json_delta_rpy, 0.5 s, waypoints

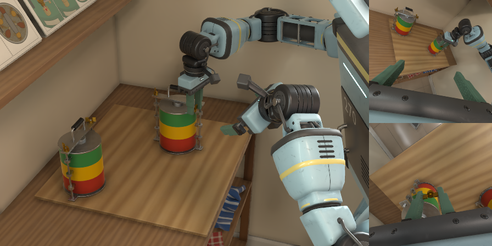R 471 -335 218, 0 -1 -100, 62 78 0, 31. L 390 71 439, 33 -77 -55, -71 -59 38, 110. Base. Camera 579 1136 1074, -4 -85 -53, -100 5 0

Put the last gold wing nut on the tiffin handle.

{"right": {"position": {"x": -7.5, "y": -62.8, "z": 5.9}, "rotation": {"roll": -0.3, "pitch": 0.8, "yaw": 45.2}, "grip": 0.00}, "left": {"position": {"x": 0.2, "y": 0.0, "z": -0.4}}, "base": {"forward": 0.0, "left": -0.2, "turn_left": 0.0}}
